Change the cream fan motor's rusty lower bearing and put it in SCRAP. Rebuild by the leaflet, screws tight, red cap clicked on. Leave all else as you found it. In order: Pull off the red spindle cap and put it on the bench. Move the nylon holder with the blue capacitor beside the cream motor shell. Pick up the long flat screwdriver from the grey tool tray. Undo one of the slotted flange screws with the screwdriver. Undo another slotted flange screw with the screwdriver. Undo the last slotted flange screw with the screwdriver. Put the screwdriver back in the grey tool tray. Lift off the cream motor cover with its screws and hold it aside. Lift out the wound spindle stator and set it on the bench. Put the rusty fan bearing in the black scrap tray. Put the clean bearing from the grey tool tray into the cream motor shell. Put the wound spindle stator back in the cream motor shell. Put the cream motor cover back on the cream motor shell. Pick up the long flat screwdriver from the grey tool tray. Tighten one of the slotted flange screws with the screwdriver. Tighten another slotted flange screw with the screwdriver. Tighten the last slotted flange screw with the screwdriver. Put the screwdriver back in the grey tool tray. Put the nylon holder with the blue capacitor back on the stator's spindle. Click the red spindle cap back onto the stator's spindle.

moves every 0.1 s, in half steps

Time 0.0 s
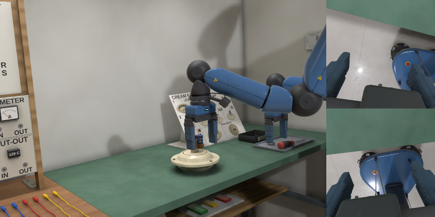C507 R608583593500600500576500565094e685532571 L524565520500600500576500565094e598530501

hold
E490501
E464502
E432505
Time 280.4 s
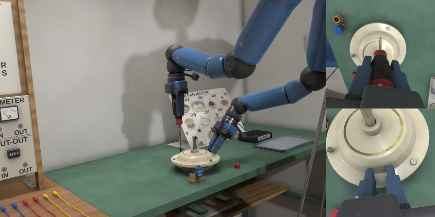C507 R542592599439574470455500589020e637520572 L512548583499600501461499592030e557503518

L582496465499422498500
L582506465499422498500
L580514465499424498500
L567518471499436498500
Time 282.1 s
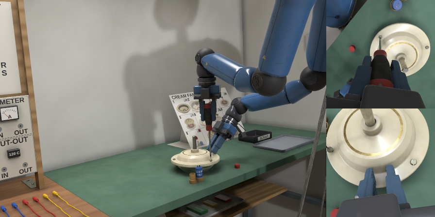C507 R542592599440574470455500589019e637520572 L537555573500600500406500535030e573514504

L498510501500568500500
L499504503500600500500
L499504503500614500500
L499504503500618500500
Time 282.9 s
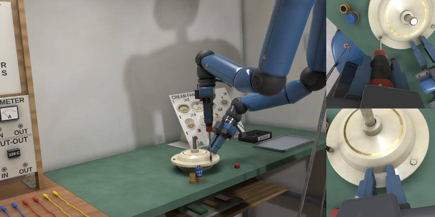C507 R542592599439574470455500590019e637520572 L538555573500600500535500594030e573514504

L501504502500618500500
L501504502500618500500
L500504500500618500500
L502504499501618502500
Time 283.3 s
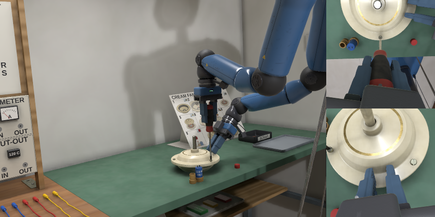C507 R542592599439574470455500590019e637520572 L538556573500600500595500531030e573514504

L502504499501618502500
L500504500500618500500
L499504498500618500500
L499504498500618500500
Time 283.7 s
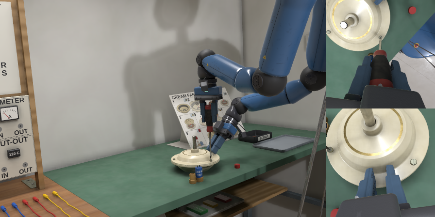C507 R542592599439574470455500590020e637520572 L538556573500600500583500445030e573514504

L499504498500618500500
L499504498500618500500
L499504498500618500500
L497504499500620500500
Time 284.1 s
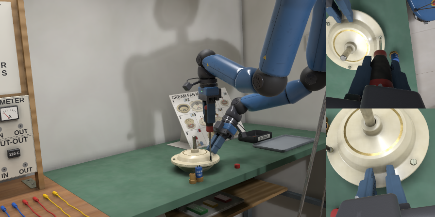C507 R542592599439574470455500590019e637520572 L538556573500600500509500400030e573515503

L497500499500620500500
L497496499500606500500
L498488501500550500500
L500482500500486500500
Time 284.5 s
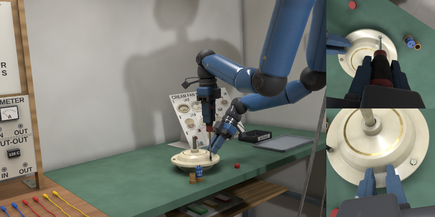C507 R542592599440574470455500589020e637520572 L538555572500600500444500417030e573515503

L500488500500432500500
L501498502500398500500
L501500502500386500500
L501500502502384499500
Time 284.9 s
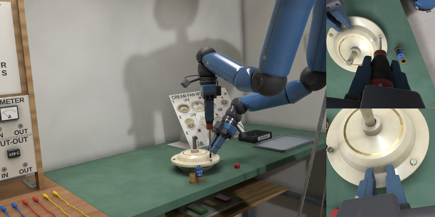C507 R542592599440574470455500589020e637520572 L538553573499600500508500400030e573514504

L499500503502384499500
L498500501499384498500
L498500501499384498500
L499502503500384500500
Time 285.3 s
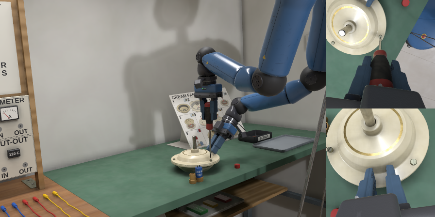C507 R542592599440574470455500589020e637520572 L538553573500600500582500443030e573514504

L499502503500382500500
L498502501500382500500
L497502502500384500500
L497502502502384499500
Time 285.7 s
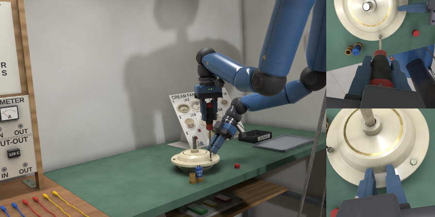C507 R542592599440574470455500589020e637520572 L538554573500600500596500528030e573514504

L497500499502384499500
L497502499500392500500
L498502501500432500500
L498500501500476500500
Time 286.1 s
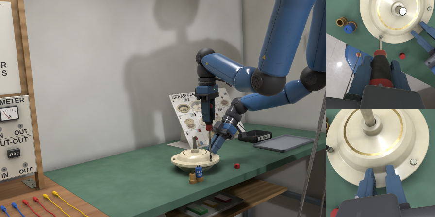C507 R542592599440574470455500589019e637520572 L538554573500600500555500583030e573514504

hold
hold
L500500500500490500500
L500502500500484500500
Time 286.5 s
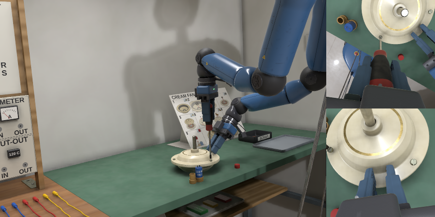C507 R542592599440574470455500589020e637520572 L538554573499600500549500587030e573514504

L500508500500502500500
L500512500500530500500
L500510500500568500500
L500504500500600500500
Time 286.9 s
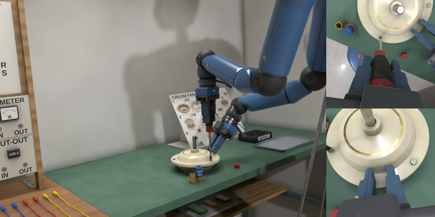C507 R542592599440574470455500590019e637520572 L538556573499600500560500580030e573514504

L502504499500616500500
L502504499500620500500
L500504500500620500500
L499504498500618500500
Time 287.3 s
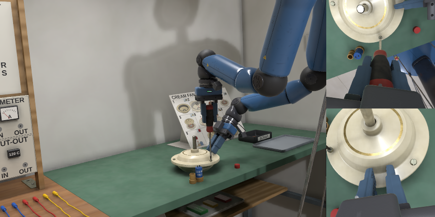C507 R542592599439574470455500590019e637520572 L538556573500600501600500495030e573515503

L499504498500618500500
L501504497498618501500
L499504498498618501500
L499504498500620500500
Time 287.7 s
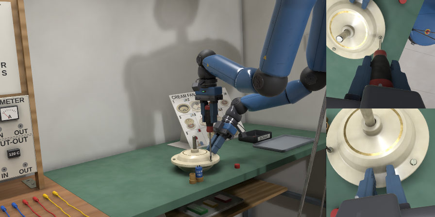C507 R542592599439574470455500590019e637520572 L538556573500600500559500419030e573515503

L499500498500620500500
L499496498500608500500
L497490499500550500500
L498484501500486500500
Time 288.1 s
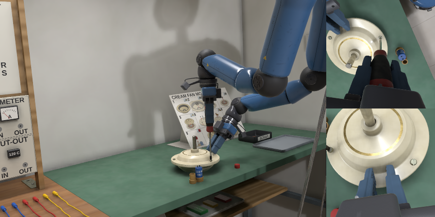C507 R542592599440574470455500589020e637520572 L538555572500600500494500400030e574515503

L501488502500432500500
L501496502499398498500
L499500503499386498500
L499500503500384500500
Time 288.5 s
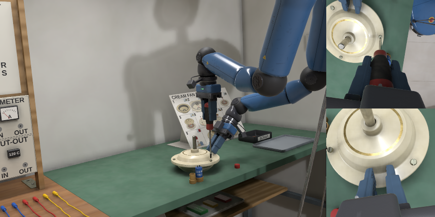C507 R542592599439574470455500589020e637520572 L538553573500600500557500418030e573514504

L498500501500384500500
L498500501500384500500
L497500502500384500500
L497502502500382500500
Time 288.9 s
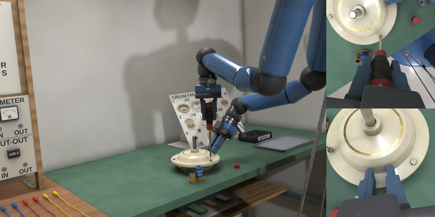C507 R542592599440574470455500589019e637520572 L538553573499600500600501492030e573514504

L498502501502382499500
L498500501502384499500
L497500499499384498500
L497502499499382498500
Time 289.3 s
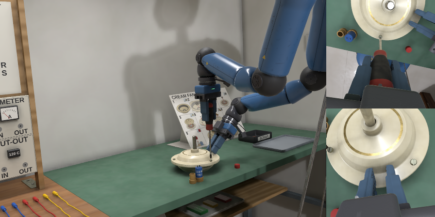C507 R542592599440574470455500589019e637520572 L538554573500600500569500573030e573514504

L497502499500382500500
L497502499500392500500
L497502499500434500500
L498500501500476500500
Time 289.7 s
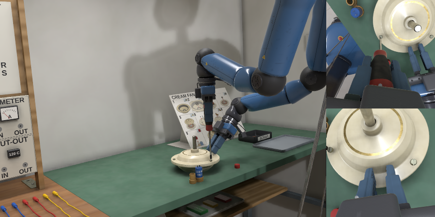C507 R542592599440574470455500589020e637520572 L537554573500600500503500600030e573514504

hold
hold
L498500501500492500500
L499502503500488500500
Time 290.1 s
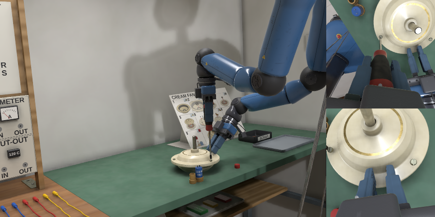C507 R542592599440574470455500589020e637520572 L537554573500600500498500600030e573514504

L499508503500504500500
L500512500500530500500
L500510500500568500500
L500508500500600500500
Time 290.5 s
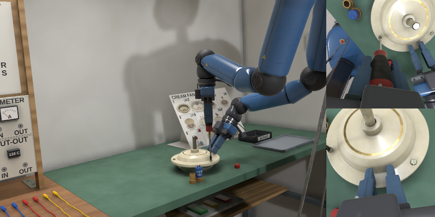C507 R542592599439574470455500590019e637520572 L537555573500600500512500599030e573514504

L500508500500616500500
L500508500500620500500
L500508500500618500500
L500508500500618500500
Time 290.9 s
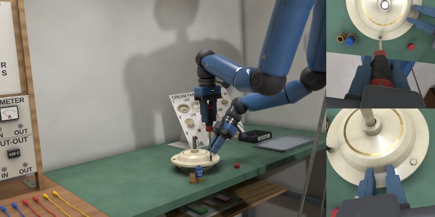C507 R542592599439574470455499590019e637520572 L538555573500600500589500546030e573514504

L500508500501620502500
L501508497501620502500
L499508498501620502500
L499508498500618500500
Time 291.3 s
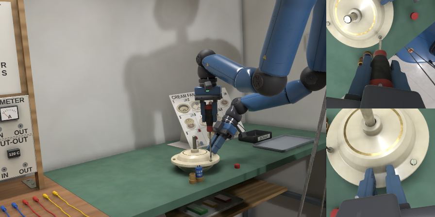C507 R542592599439574470455499590019e637520572 L538555573500600500595500469030e573514504

L497508499500618500500
L499508498501620502500
L499508498503620501500
L497508499502620499500
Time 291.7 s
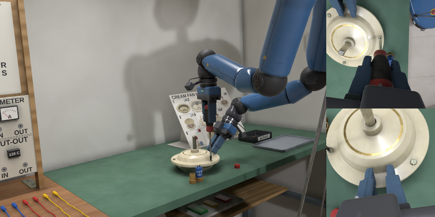C507 R542592599439574470455499590019e637520572 L538555573500600500525500403030e573515503

L497506499500620500500
L497502499500608500500
L498494501502552499500
L500488500502486499500
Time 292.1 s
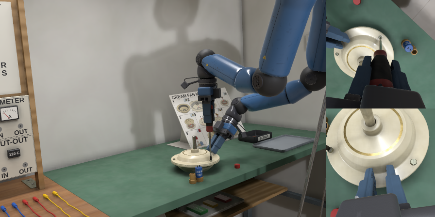C507 R542592599439574470455500589020e637520572 L538555573500600500458500409030e573515503

L500488500500432500500
L500496500500398500500
L501500502500386500500
L501500502500384500500
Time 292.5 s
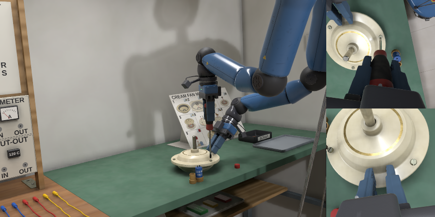C507 R542592599440574470455500590020e637520572 L538554573500600501524501403030e573515503

L499500503500384500500
L499500503499384498500
L499500503499384498500
L497502502500384500500
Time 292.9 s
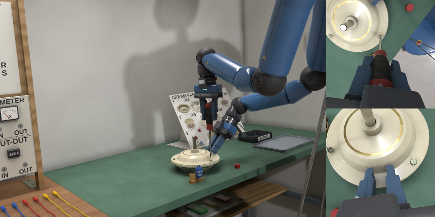C507 R542592599440574470455500589020e637520572 L538554573500600500590500457030e573514504

L497502502500382500500
L498502501500382500500
L498500501500384500500
L498502501502384499500
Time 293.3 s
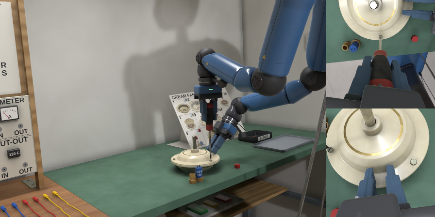C507 R542592599440574470455500589020e637520572 L538554573500600500590500543030e573514504

L496502501502382499500
L497502499500392500500
L498500501500434500500
L498500501500476500500
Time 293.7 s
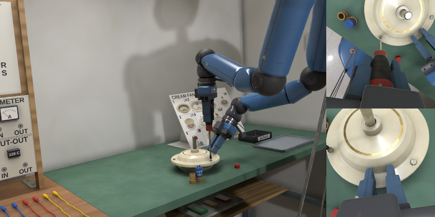C507 R542592599440574470455500589020e637520572 L538554573500600500541500591030e573514504

hold
hold
L500500500500492500500
L501500497500490500500
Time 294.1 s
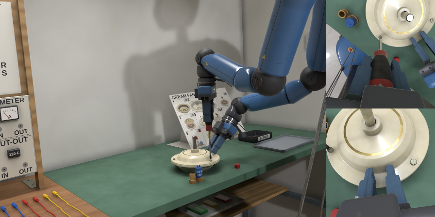C507 R542592599440574470455500589020e637520572 L537554573500600500535500594030e573514504

L501506497500506500500
L500512500500530500500
L501510502500568500500
L501508502500602500500
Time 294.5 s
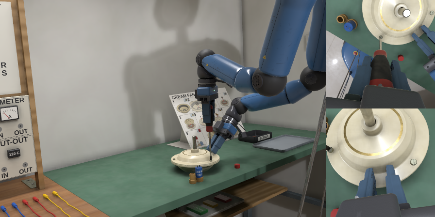C507 R542592599439574470455500590019e637520572 L538555573499600500548500587030e573514504

L500508500500616500500
L500508500499618498500
L500508500499618498500
L502508499500618500500
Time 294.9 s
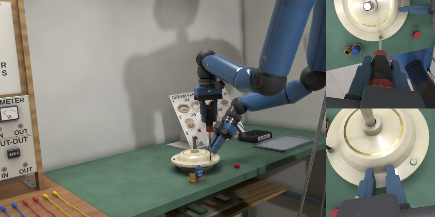C507 R542592599439574470455500590019e637520572 L538555573500600500600500509030e573514504

L501508497500620500500
L501508497500620500500
L501508497499618498500
L499508498499620498500
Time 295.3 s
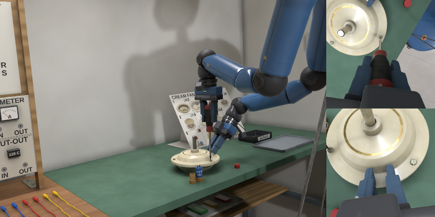C507 R542592599439574470455499590019e637520572 L538555573499600501569501428030e573515503

L499504498499620498500
L499500498500608500500
L501494497500552500500
L500488500500486500500
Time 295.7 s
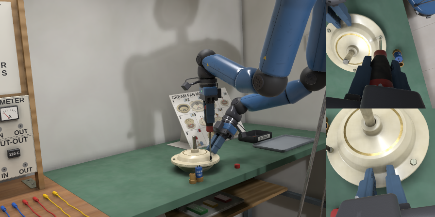C507 R542592599440574470455500589020e637520572 L538555572500600500508500400030e573515503

L499488503500432500500
L499494503499398498500
L499500503499386498500
L498500501500384500500
